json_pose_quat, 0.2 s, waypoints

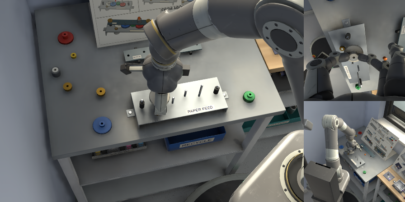R 486 23 67, 3 -3 -100, 68 -73 5, 20, tips 0 -24 158, 30 101 173, 0 19 160, -30 101 173. Base. Camera 144 446 1004, 32 -37 -87, -71 -70 4
{"arm": {"position": [0.486, 0.023, 0.067], "rotation": [0.021, 0.929, 0.369, 0.009], "gripper": 0.020, "thumb": [0.000, -0.024, 0.158], "index": [0.030, 0.101, 0.173], "middle": [0.000, 0.019, 0.160], "ring": [-0.030, 0.101, 0.173]}, "base": [0.000, 0.000, 0.000]}

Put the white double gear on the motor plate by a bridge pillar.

{"arm": {"position": [0.486, 0.024, 0.053], "gripper": 0.005, "thumb": [0.000, -0.022, 0.157], "index": [0.030, 0.100, 0.174], "middle": [0.000, 0.015, 0.158], "ring": [-0.030, 0.101, 0.174]}}
